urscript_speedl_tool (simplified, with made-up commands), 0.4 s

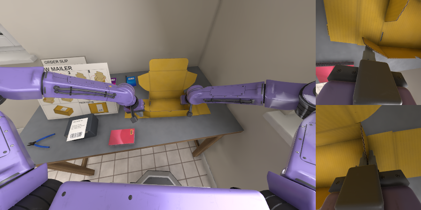R 176 542 450, -3 87 50, 100 0 6, 7. L -98 514 341, 19 97 17, 98 -20 3, 0. Base. Camera 565, 0 78 62, 100 0 0

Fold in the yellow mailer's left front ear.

right: speedl(in_tool([0.000, 0.000, 0.000, 0.00, 0.00, 0.00]), a=5)
right: rq_move(238)
left: speedl(in_tool([0.073, 0.105, 0.061, 0.01, -0.26, -0.04]), a=5)
left: rq_move(255)
set_base([0.000, 0.000, 0.000])
